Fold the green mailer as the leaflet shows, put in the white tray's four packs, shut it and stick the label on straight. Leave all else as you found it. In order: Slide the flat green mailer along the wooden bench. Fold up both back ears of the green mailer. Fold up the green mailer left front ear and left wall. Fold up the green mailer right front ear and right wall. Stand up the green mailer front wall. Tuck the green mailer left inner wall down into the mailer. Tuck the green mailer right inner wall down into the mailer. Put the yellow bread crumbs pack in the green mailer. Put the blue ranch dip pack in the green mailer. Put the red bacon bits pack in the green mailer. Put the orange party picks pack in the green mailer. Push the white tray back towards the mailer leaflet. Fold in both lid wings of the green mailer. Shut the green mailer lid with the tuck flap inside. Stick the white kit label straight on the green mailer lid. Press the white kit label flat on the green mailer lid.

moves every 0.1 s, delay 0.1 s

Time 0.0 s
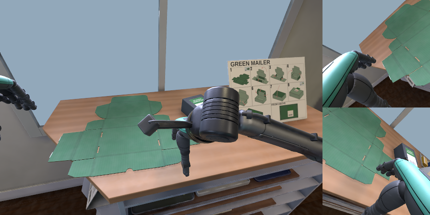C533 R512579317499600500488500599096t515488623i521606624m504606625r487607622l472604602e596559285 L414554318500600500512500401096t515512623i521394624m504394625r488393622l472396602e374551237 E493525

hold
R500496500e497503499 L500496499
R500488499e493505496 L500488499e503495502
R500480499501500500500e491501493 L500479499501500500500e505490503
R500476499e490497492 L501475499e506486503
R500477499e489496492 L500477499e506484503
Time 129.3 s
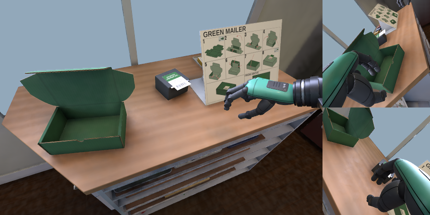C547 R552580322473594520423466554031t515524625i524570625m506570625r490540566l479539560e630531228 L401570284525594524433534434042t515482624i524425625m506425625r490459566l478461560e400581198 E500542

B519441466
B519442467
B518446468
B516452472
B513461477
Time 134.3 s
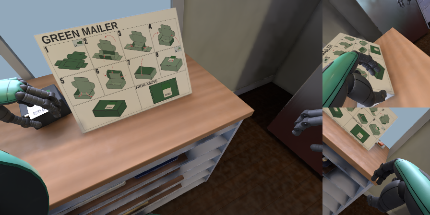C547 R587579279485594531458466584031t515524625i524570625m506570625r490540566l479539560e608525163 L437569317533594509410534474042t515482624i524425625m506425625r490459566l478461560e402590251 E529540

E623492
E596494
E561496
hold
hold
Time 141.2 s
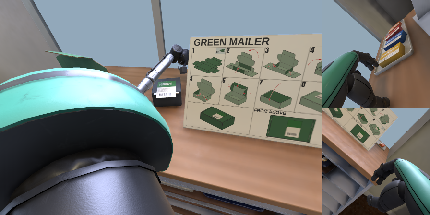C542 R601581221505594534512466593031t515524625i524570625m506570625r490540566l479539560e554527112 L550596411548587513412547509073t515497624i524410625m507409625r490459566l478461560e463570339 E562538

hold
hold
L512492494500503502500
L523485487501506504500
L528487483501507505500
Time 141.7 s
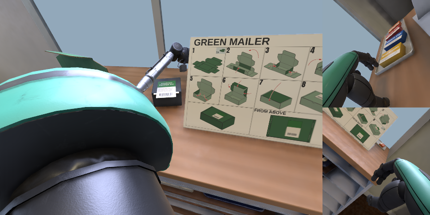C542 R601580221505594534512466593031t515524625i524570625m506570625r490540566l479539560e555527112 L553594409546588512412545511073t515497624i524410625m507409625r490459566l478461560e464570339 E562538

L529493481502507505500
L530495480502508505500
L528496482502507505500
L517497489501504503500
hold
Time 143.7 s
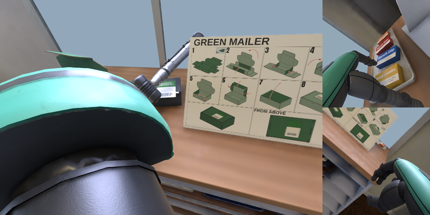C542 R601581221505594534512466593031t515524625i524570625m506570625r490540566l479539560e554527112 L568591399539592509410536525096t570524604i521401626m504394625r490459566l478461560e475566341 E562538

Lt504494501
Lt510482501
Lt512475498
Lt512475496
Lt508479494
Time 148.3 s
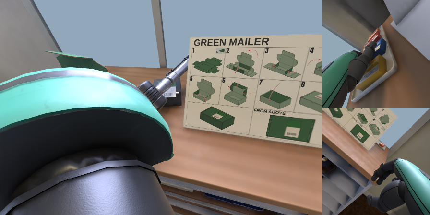C542 R601581221505594534512466593031t515524625i524570625m506570625r490540566l479539560e554527112 L568605398540591507412536530000t556396574i520390622m504393626r487391621l468398603e478570339 E562538

L476504508498497506500i503508503r501506502l500503502
L470504510497497507500i503510503r501507503l500501501
L467504510497497507500i502510503l500499499
L467504510497496507500i500509503r500503502
L468505509498495506500i499505501r499499499e475494502
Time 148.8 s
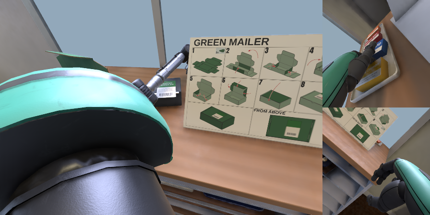C542 R601581221505594534512466593031t515524625i524570625m506570625r490540566l479539560e555527112 L554604402533594504408531523000t556396574i523398625m504393626r488397623l468399604e469568341 E562538

L468506508500494505500i497500500r498495497
L468506508500493504500i497496498r498493496
L468506508500492503500i498493497r499492496
L468505508500492503500i500493497
L471504506500493503500i503493497r501501501
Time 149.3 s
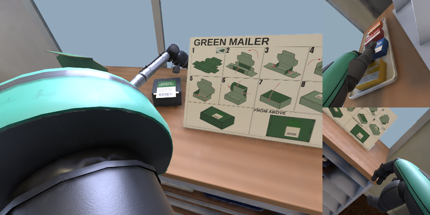C542 R601581221504594534512466593031t515524625i524570625m506570625r490540566l479539560e554527112 L538604406529595507405528512000t556396574i519394624m504393626r486389619l469400605e456566340 E562538

L482503504500496502500i505495498r502508504
Li507499500
Li503503501r501509504
L500500500i499504502r500507503
L498500500500499501500i496503501r500505502
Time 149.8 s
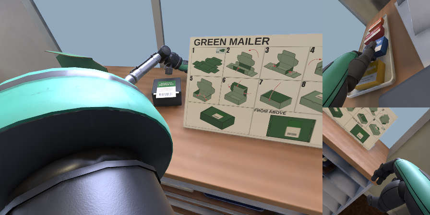C542 R601581221505594534512466593031t515524625i524570625m506570625r490540566l479539560e554527112 L530605408527596509404526506000t556396574i525392623m504393626r488395623l468399604e449565338 E562538

L492499502500497501500i497502501r499501500
L484499504500494502500r498497498
L478500504499489502500r498494496
L475499503499486502500r499494496
L473498502500484502500r500494497l500496497e471497487
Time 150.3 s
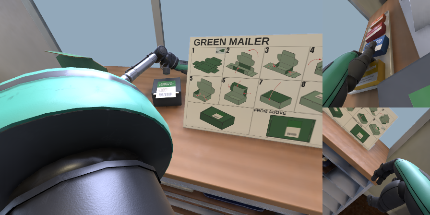C542 R601581221504594534512466593031t515524625i524570625m506570625r490540566l479539560e554527112 L523605409523597511403524494000t556396574i521394624m504393626r486393621l469400605e441564335 E562538

L473499501500482501500r501500501l501495497e472499485
L474499502499482501500r501504503l500496498
L474499503499482502500r501507504l498498499
L475500503500482502500r501508504
L476500503500483502500r501509504
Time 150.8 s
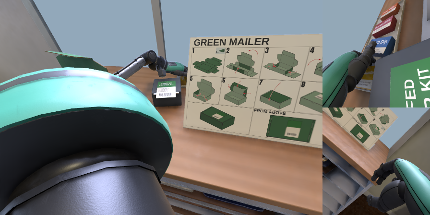C542 R601581221505594534512466593031t515524625i524570625m506570625r490540566l479539560e554527112 L509604411516597517410521463000t556396574i521395624m504393626r488393622l468397603e428565327 E562538

L476499504499483502500r501507502
L477499505499482501500r500501499
L477500505500482501500r498494496
L479499505500484502500r498493496
L487499503500490501500r499493497
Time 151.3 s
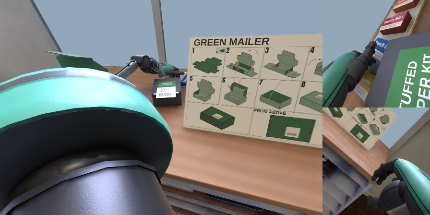C542 R601581221504594534512466593031t515524625i524570625m506570625r490540566l479539560e554527112 L496604413508598521426520435000t556396574i521395624m504393626r488396622l468397603e423567321 E562538

hold
Lr500499501
Lr500501501
hold
Lr500501501
L500494501499500500500
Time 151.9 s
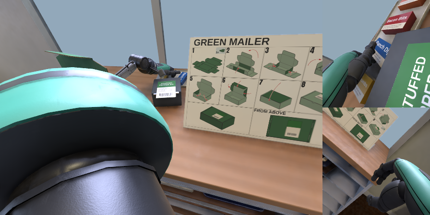C542 R601581221505594534512466593031t515524625i524570625m506570625r490540566l479539560e554527112 L494603414506598521430519431000t556396574i521395624m504393626r487392621l468397603e423567320 E562538

L500483502498500500500
L499477506496497501500
L498478512494492501500e506483516
L497482518492488501500
L496486522491485501500
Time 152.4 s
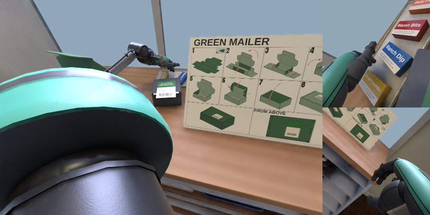C542 R601581221505594534512466593031t515524625i524570625m506570625r490540566l479539560e554527112 L493594419504599512437512423000t556396574i521395624m504393626r487393622l468397603e426561327 E562538

L496488524491484502500
L496488525491484502500
L496490519494488501500
L498494509498494501500
L499499501
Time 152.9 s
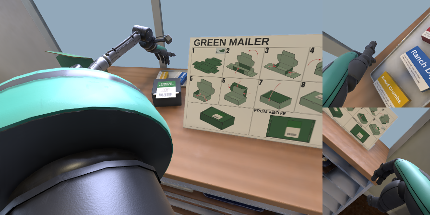C542 R601581221505594534512466593031t515524625i524570625m506570625r490540566l479539560e554527112 L490588428500600500457500410000t556396574i521395624m504393626r487393622l468397603e433549337 E562538

hold
hold
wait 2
L501500500
hold
hold
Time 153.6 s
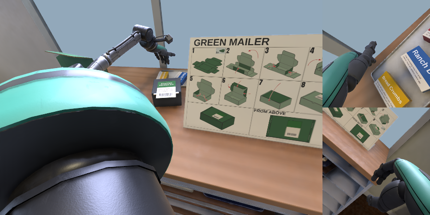C542 R601581221505594534512466593031t515524625i524570625m506570625r490540566l479539560e554527112 L491589428499600500457500410000t556396574i521395624m504393626r487393622l468397603e433549337 E562538

hold
Lt503502502
Lt519519512i501500500r500509501l500502501
Lt521548530i502500500m501500500r500536497l501520506
Lt499575543r502562471l506551498
Lt456588538i502499500m502500500r503552451l511560470
Lt446569520r503526452l506539455
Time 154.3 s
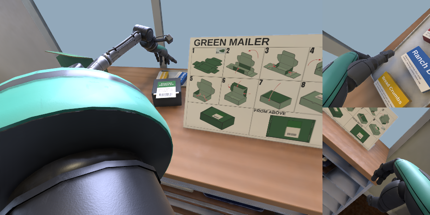C542 R601581221505594534512466593031t515524625i524570625m506570625r490540566l479539560e554527112 L491589428499600500457500410046t570456613i523396625m505393626r488448605l474437606e433549337 E562538

Lt460539504l506510462
Lt483518497l503499485
Lt490507498r500500497l501500495
L499501498500496500500t493500500i500503501m500503500l500500497
L497504494500489500500l500500498
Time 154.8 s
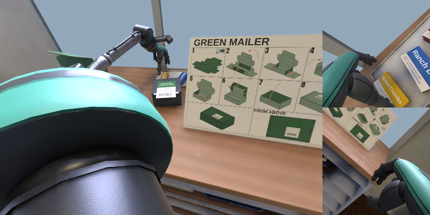C542 R601581221505594534512466593031t515524625i524570625m506570625r490540566l479539560e554527112 L491589428500600500458500409096t518512623i524394624m507393626r490460567l479462561e433550336 E562538

L496506491500485500500l500499499
L497506491500484500500
L498508494500488500500
L499511497
L500516500e498499499
